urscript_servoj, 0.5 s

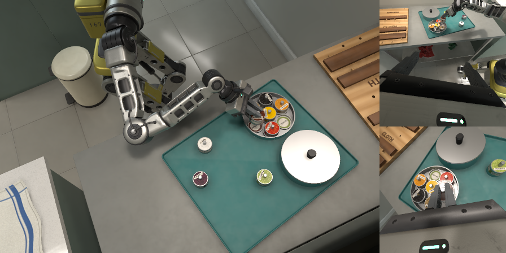R joints 20 65 -14 117 -140 74 45, 504 -395 118, 70 -17 -69, -24 -97 0, 12. L joints 67 54 -19 113 -63 90 -23, 377 163 347, 18 -80 -58, -98 -12 -13, 110. Torso joints 361. Camera 374 -933 1142, -9 43 -90, 100 2 -9
servoj([0.3577, 1.1360, -0.2369, 2.0505, -2.4435, 1.2996, 0.7924]) # right
rq_move(228) # right
servoj([1.1607, 0.9456, -0.3396, 1.9798, -1.1050, 1.5650, -0.4057]) # left
rq_move(0) # left
set_torso([0.361])

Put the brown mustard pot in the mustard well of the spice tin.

servoj([0.2710, 1.1190, -0.2473, 2.0319, -2.5143, 1.2179, 0.8156]) # right
rq_move(254) # right
